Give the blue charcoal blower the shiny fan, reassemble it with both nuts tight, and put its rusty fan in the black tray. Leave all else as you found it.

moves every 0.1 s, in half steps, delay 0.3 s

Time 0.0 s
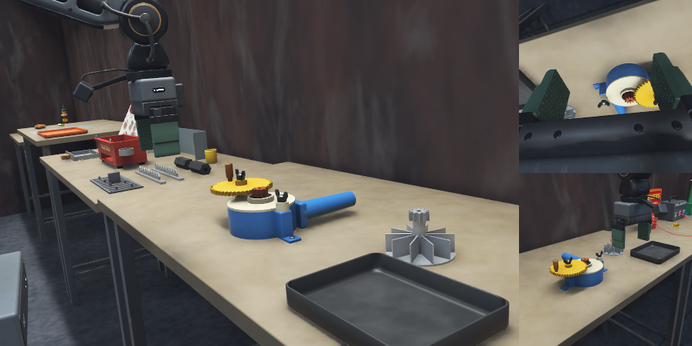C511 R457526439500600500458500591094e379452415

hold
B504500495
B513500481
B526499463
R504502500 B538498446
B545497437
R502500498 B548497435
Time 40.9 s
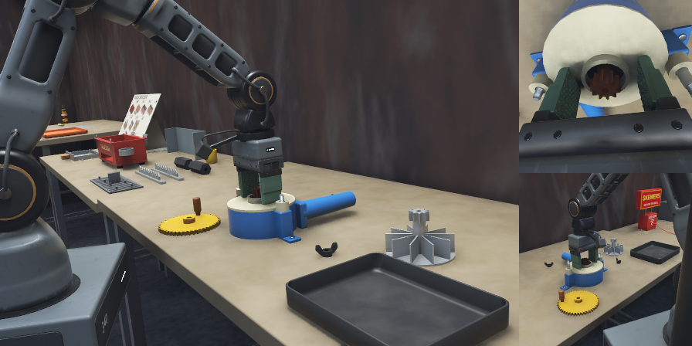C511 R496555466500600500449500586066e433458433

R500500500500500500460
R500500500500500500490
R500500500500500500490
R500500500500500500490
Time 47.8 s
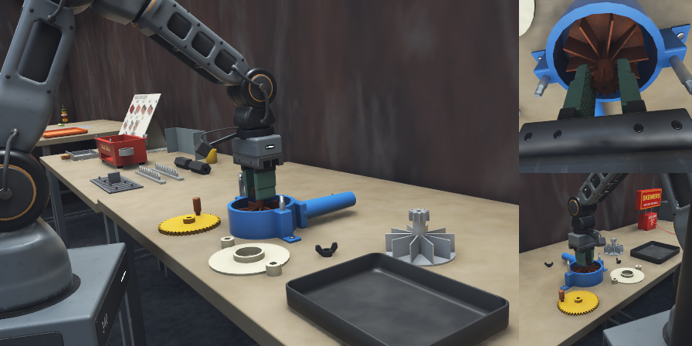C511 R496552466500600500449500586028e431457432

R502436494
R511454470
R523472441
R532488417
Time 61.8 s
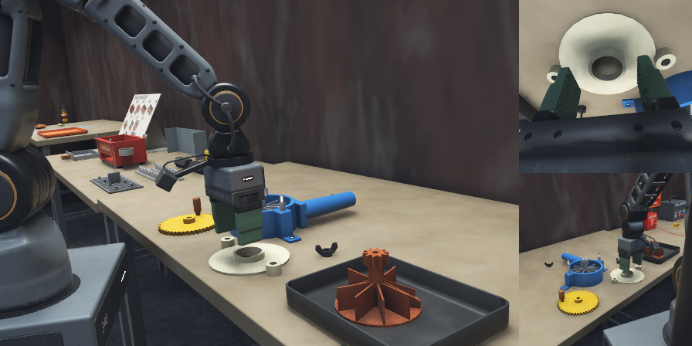C511 R486559425500600500449500586066e422453419

R522542511
R518544512
R506532506
R502518502
hold
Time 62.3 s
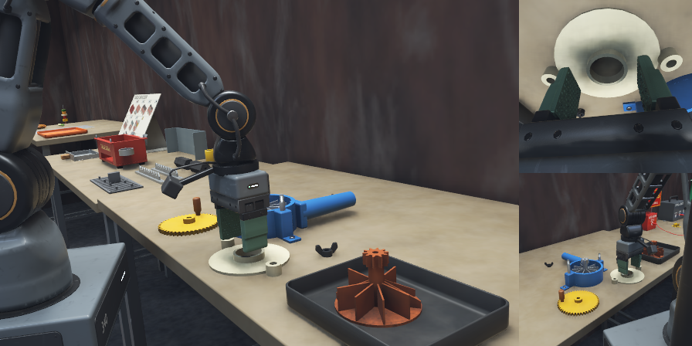C511 R489565427500600500449500586066e430456420

R500500500
R498498498500500500460
R500500498500500500460
R500500500500500500460
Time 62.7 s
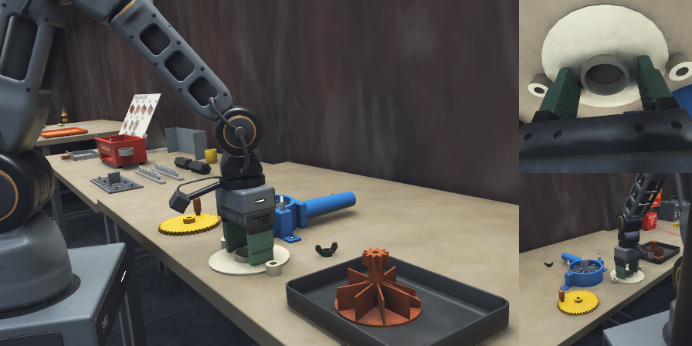C511 R490568427500600500449500586066e432456421

hold
R500500502500500500460
R500500500500500500460
R500500500500500500490
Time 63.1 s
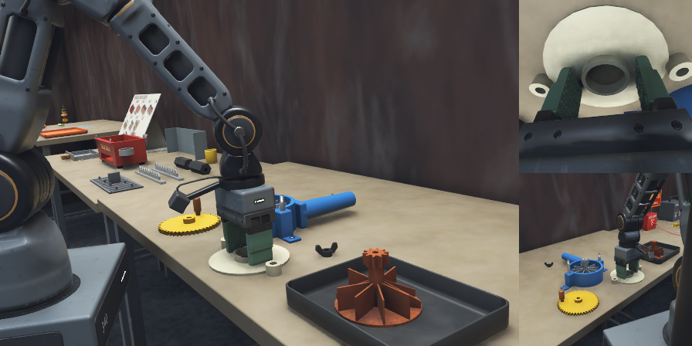C511 R490568427500600500450500586054e432456421

R500500500500500500490
R500500500500500500490
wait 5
R500470502
R502440508
R504416520
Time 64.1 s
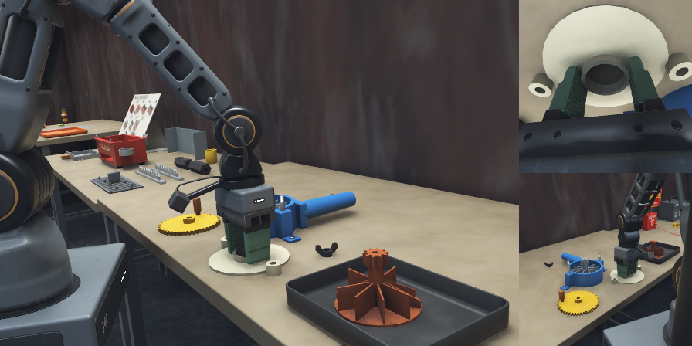C511 R490568427500600500450500586050e432456421

R507410536
R509416558
R510432574
R514452590
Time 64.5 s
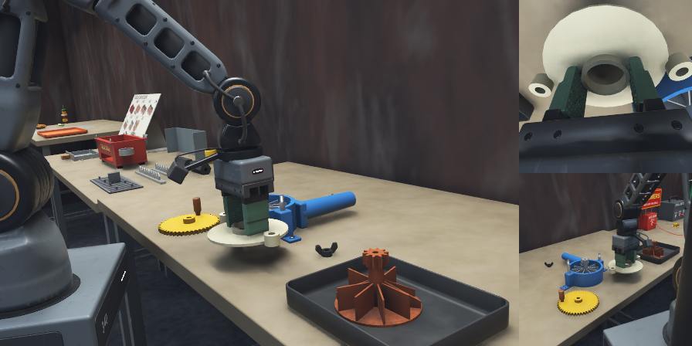C511 R490552431500600500449500586050e422453420

R516468598
R516482598
R514492594
R510504572
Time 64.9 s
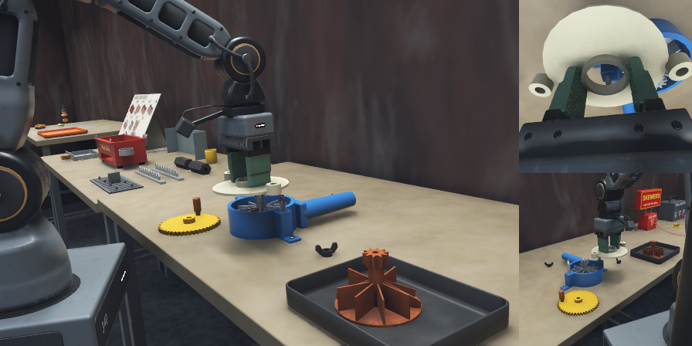C511 R493541449500600500449500586050e422454424

R507512546
R504510520
hold
hold
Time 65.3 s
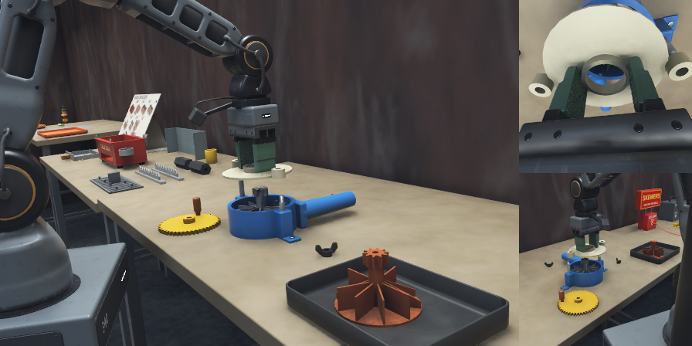C511 R496541465500600500449500586050e427456429

hold
R500502500
R500506500
R500512498
R500516498
